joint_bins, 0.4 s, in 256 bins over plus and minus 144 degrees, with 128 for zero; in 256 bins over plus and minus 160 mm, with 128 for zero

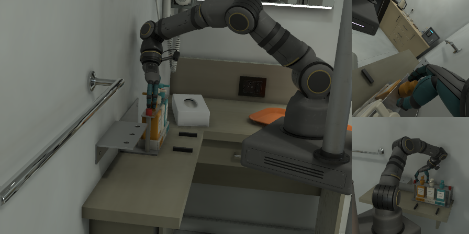R joints -34 46 -36 75 57 91 -132, 474 181 145, 0 1 -100, -54 84 1, 50, tips 13 8 105, 18 71 105, 4 70 106. Torso joints 580. Base. Camera -360 1397 571, 50 -81 -30, -84 -54 5

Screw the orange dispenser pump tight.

128 128 128 128 128 128 128 128 128 132 128 128 125 128 128 124 128 128 128 128 128
